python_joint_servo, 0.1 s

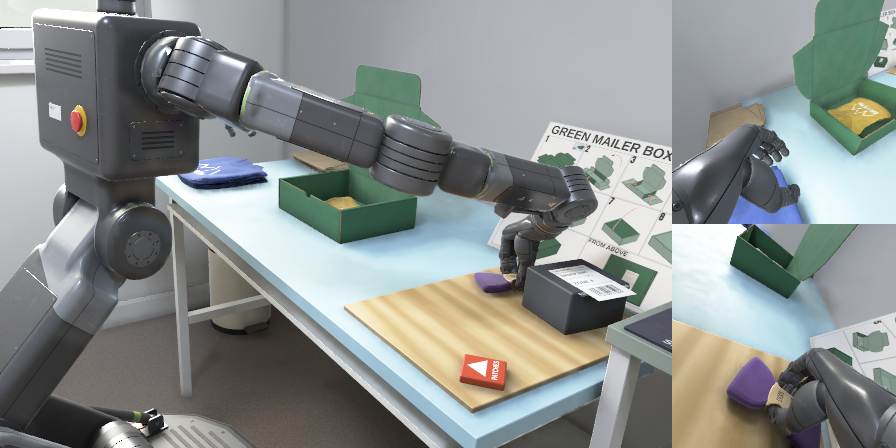R joints 64 60 -70 43 124 -70 -89, 502 -516 785, 1 1 -100, 55 84 2, 22, tips 15 21 125, 21 59 126, 4 58 126, -13 57 122, -27 62 109. L joints 38 60 -22 96 90 -69 5, 491 310 919, -14 -41 -90, -95 33 0, 42, tips 15 -18 124, 21 -75 125, 4 -75 125, -12 -76 122, -28 -77 109. Torso joints 263. Base. Camera -470 -1013 1253, 67 66 -34, 71 -70 4
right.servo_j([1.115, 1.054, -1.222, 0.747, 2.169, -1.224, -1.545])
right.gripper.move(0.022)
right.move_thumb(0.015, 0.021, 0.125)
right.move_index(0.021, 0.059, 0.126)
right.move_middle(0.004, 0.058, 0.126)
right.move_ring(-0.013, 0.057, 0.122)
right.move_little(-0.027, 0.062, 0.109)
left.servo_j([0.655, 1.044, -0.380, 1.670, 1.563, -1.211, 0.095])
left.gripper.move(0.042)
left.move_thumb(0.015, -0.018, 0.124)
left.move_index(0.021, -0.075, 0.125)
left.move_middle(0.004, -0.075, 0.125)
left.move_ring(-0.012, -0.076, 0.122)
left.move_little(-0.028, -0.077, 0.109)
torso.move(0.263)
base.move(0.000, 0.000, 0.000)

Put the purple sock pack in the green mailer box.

right.servo_j([1.113, 1.052, -1.220, 0.744, 2.173, -1.223, -1.549])
right.gripper.move(0.005)
right.move_thumb(0.015, 0.029, 0.124)
right.move_index(0.021, 0.051, 0.125)
right.move_middle(0.004, 0.052, 0.125)
right.move_ring(-0.013, 0.051, 0.122)
right.move_little(-0.027, 0.057, 0.109)
left.move_ring(-0.012, -0.075, 0.122)
left.move_little(-0.028, -0.078, 0.109)
